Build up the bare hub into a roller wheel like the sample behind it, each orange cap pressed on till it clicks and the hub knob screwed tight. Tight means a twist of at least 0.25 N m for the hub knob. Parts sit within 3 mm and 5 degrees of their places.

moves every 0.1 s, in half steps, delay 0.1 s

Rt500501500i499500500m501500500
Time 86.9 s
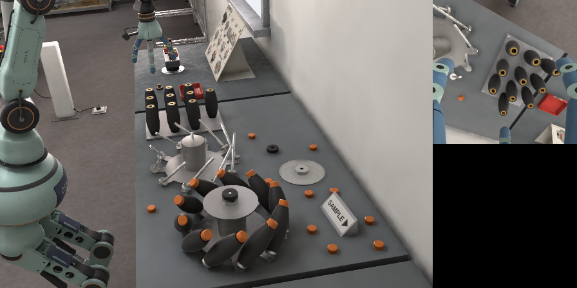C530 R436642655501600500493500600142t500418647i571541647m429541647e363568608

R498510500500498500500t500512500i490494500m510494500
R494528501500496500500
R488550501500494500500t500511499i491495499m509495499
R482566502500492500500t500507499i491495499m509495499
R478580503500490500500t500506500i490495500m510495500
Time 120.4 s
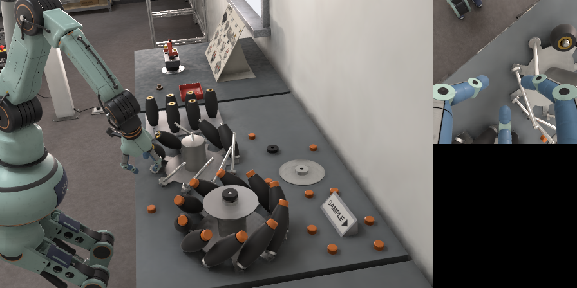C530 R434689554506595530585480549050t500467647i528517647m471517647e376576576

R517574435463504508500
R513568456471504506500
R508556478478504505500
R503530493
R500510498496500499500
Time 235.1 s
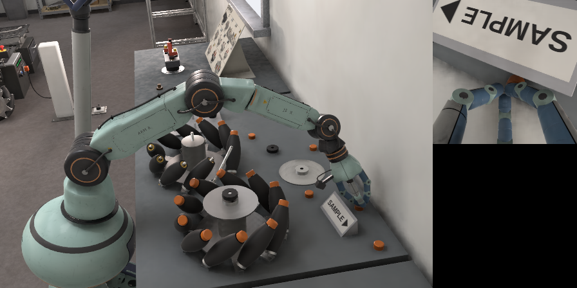C530 R592711525543586474515521597004t500489646i508504646m491505646e484624538

Ri508507504
hold
hold
R496506511i509507504
R492508522
R492508528
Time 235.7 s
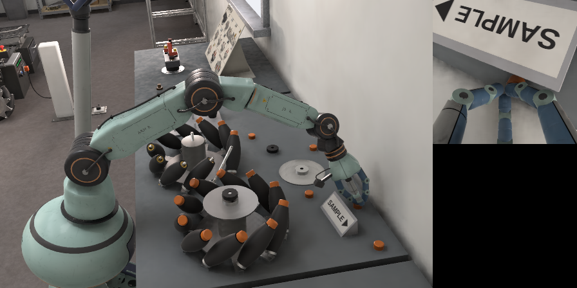C530 R591711527543586474515521597004t500489646i508504646m491505646e484624538

R491508533502500500500i510508505
R488506531
R486506532
R484506532i511509505
R484508530i511509505
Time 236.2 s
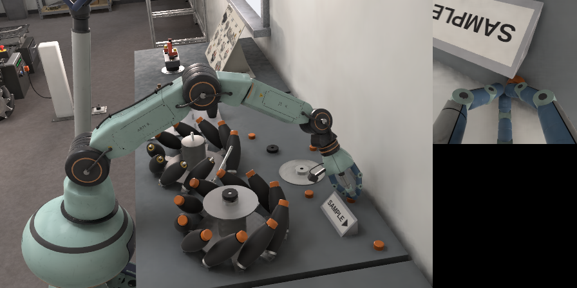C530 R588711535544586475515521597004t500489646i507504646m491505646e483621542

R483508526i512509506
R479508527
R477506525i513509506
R476506523i514509506
R475508519
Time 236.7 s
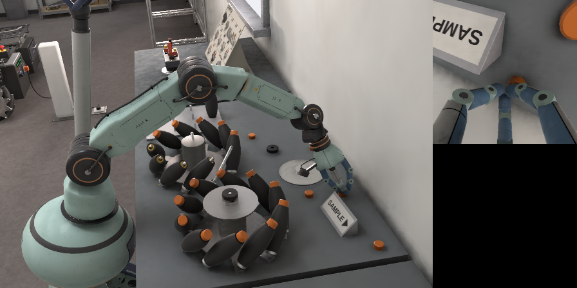C530 R583711542544586475515520597004t500489646i507506646m491505646e480617545

R475508516i515508506
R483508508
Ri516508506
R498508500i516507506
Ri517507506
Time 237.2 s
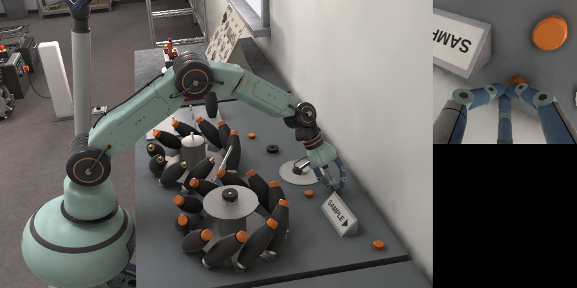C530 R579711545544586475515520597004t500489646i507506646m491505646e478614546

R498506500
R498494500i517507506
R500482500
R500484500
Ri507503502
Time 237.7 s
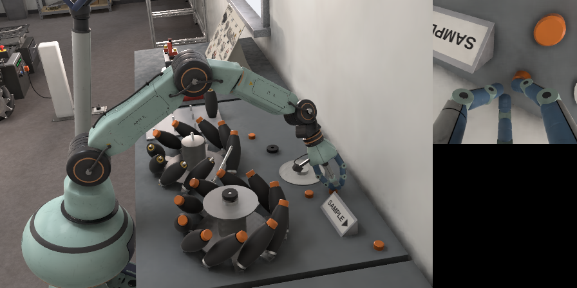C530 R579708545543587475515520597012t500489646i519510651m491505646e477613546

Ri502500500
Ri499498499
Rt500494500i502501498m494503500
R502496498501498506500t500484500i509506496m486508500
R502490498504494511500i505504496
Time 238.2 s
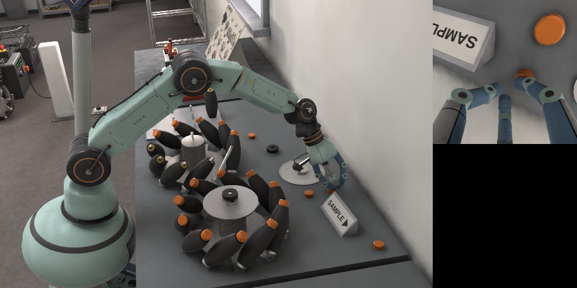C530 R579708545543587475515520597017t500486646i521510650m489507646e477613546

R502488500508490519500i501502497
R502488502512486526500i498500499
R501492504512486526500
R501494504511486522500
R499498506510488520500
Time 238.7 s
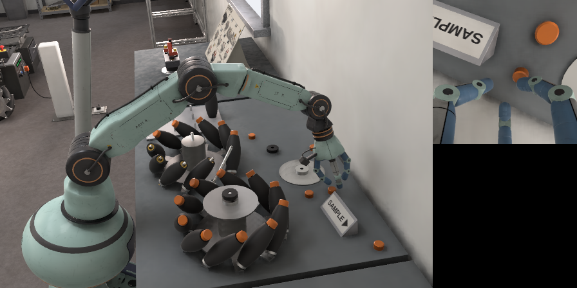C530 R579705545528595485502515599037t500473646i524514646m477513647e480617543

R499502506510488520500
R502506502511488522500
R504508499511486524500
R502512502508488521500
R500514500505492515500
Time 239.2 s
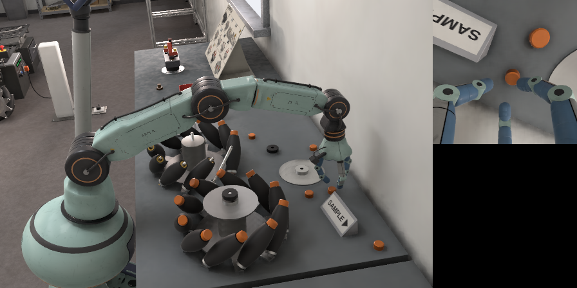C530 R578706546507600498487503599037t500473646i523514646m477513647e487631541

R500508500504496507500
hold
hold
hold
R491514504
R483526508500502500500
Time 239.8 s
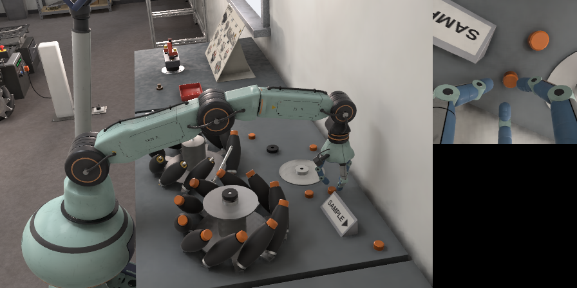C530 R578708547502600500484500599037t500473646i523514646m477513647e490640540

R487530507
R494530501
R498520500
hold
R500500500
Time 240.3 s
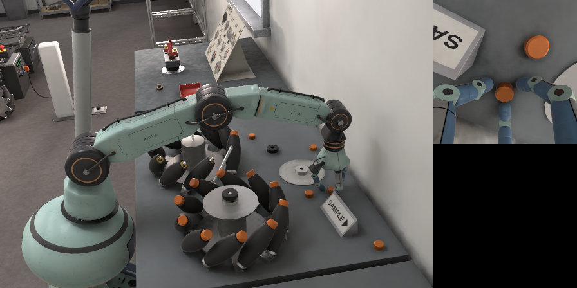C530 R576715548502600500485500599037t500473646i523514646m477513647e489636540

hold
Rt500505500i496498500m504498500
Rt500509500
Rt500504500i496497500m504498500
Rt500504500i496497500m504497500
Rt500503500i496497500m504497500
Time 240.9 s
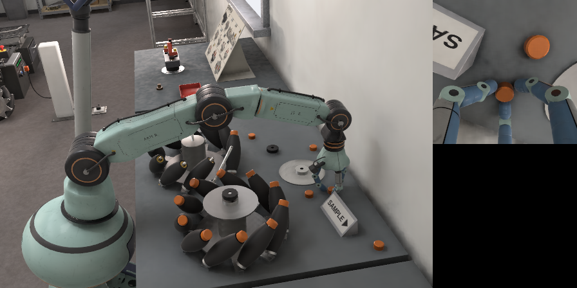C530 R576715548502600500485500599028t500480646i520512647m480512647e489636540

Rt500500501i499500500m501500500
Rt500508497i489494495m511494495
Rt500515492i480489488m520489488
R500498500t500517491i479488487m521488487
R498484500500500502500t500514493i482490490m518489489
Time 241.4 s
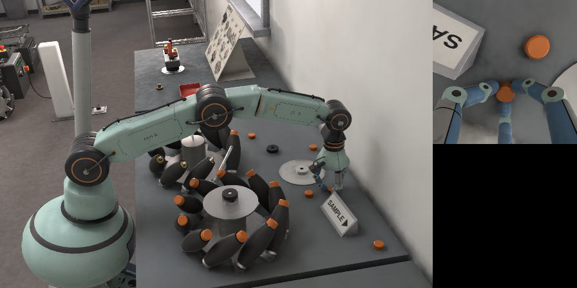C530 R576715548502600500485500599020t500482646i516509646m484509646e489636540

R494466501503498504500t500513494i483491491
R475458505506498507500m517490490
R451454508508496511500
R429452513509494514500
R417452515510494518500
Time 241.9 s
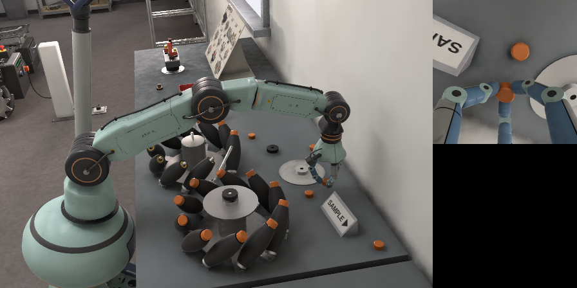C530 R570706549497600504483496598020t500483646i516509645m484509646e486629540

R411456515512494520500
R407458514512494520500
R409462513512494518500
R409464513512494520500
R407466514512494520500
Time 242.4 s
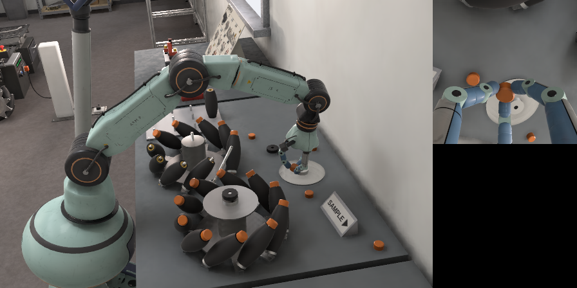C530 R545695553481597513479483596020t500483646i516509645m484509646e474608538

R408468511512494518500
R404470512512494520500i484492492
R404472510512494520500
R404474508512494520500
R404478508510494520500
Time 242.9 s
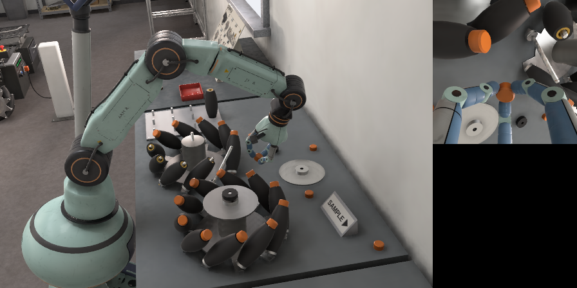C530 R519686556465591523478469592020t500483646i516509646m484509646e462595537

R401482507510494520500
R403484504512492518500
R402490502512494518500
R400494501512494518500
R402502498512494518500t500512494m516490491
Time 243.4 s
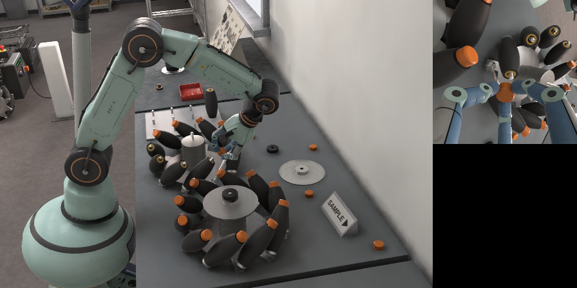C530 R491681558449581529479456587020t500483646i516509646m484509646e449586536

R409512497510494518500
R428520499507494515500
R456522503506496509500
R478514503
hold
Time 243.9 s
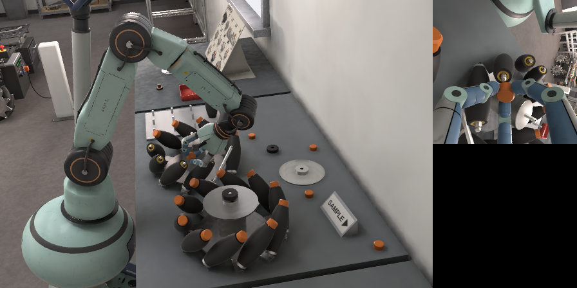C530 R470685558438571533482446582020t500483646i516509646m484509646e444583535

hold
hold
R496510501497500496500
R490520502496502493500
R484520503
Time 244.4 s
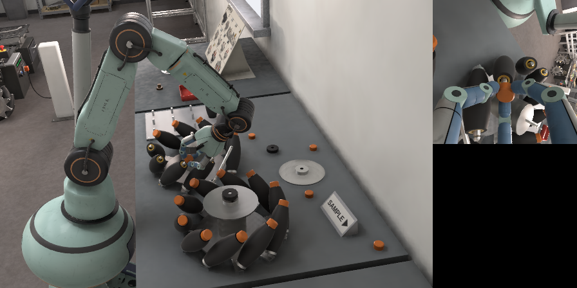C530 R468687558439572533481447582020t500483646i516509646m484509646e444583535

R483518506
R484520510
R484518510
R491510504
R494506501t500513494i484491492m517491491
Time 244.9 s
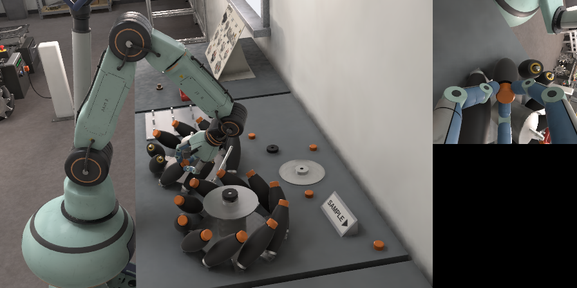C530 R465691560440573533481447583019t500483645i515509645m484508645e443582536

R500500500t500513493i483490491m518490490
R505494497
R505494497
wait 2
R504496497t500507497i490495496m510495496
R505496497t500499500i499500500m501500500
R505494497t500498500i502501500m498501500
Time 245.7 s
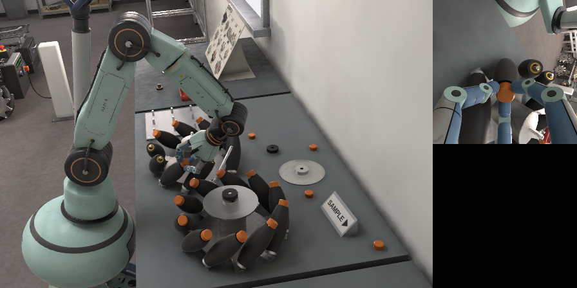C530 R465691559440573533481447583020t500483645i516509646m484509646e443582536

R507492496t500496500i503502500m497502500
R517482492i503501499m497501499
R528470486
R546458476500500498500t500498500i502501500m498501500
R566450466499500494500t500497501
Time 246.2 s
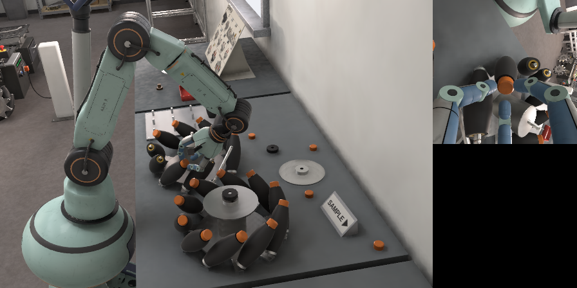C530 R469687557440573533481447583028t500479646i520511646m480511646e443582535

R579458457496498489500
R584472454495498485500
R588482451492500483500t500499500i501501500
R585490449492500481500
R585496449491500477500
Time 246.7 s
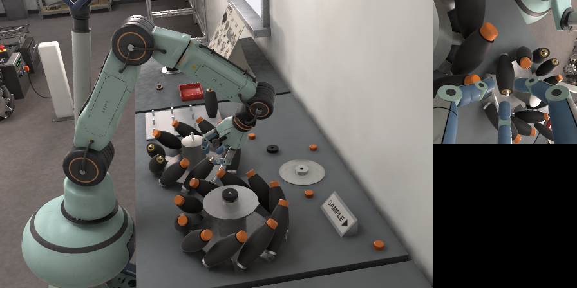C530 R490677546449581529475453585032t500476647i521512646m479512646e447585532

R586502451491500477500
R588504451491500477500
R589506448491500475500
R587508447491500475500
R587510447493500475500
